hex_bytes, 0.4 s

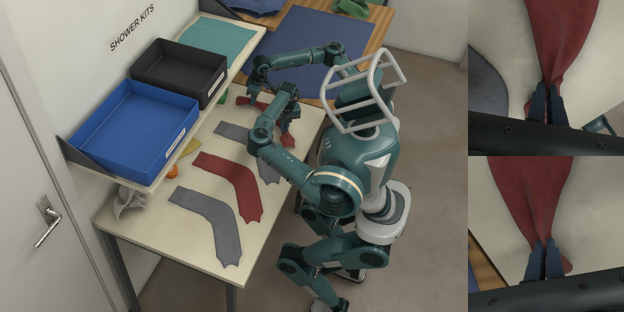R 71 1446 1566, -14 99 5, -41 -1 -91, 4. L 194 1445 1395, 0 100 0, 99 0 15, 5. Base. Camera 2255, -1 76 65, 100 1 0

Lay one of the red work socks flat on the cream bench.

7E683860B7FC5D77FAF547C87F062980C7F0806F48800800800
